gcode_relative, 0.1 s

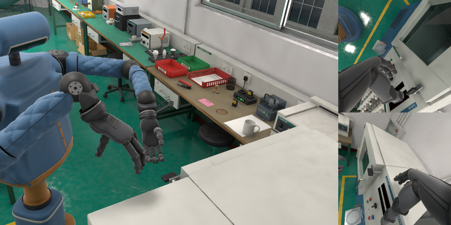R 537 -312 1500, 0 0 -100, 100 0 0, 96, tips 17 -13 122, 29 106 124, 6 107 125, -18 107 121. L 591 -70 1361, 49 -87 1, 3 3 100, 52, tips 17 -12 123, 27 -81 124, 6 -81 124, -16 -81 121. Camera 779 -935 2026, -17 85 -50, 97 23 7

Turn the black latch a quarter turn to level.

T1 G91 G1 X0.0 Y-0.1 Z0.0
T2 G91 G1 X-0.5 Y0.1 Z1.0 A0.0 B0.0 C0.0 S52.4
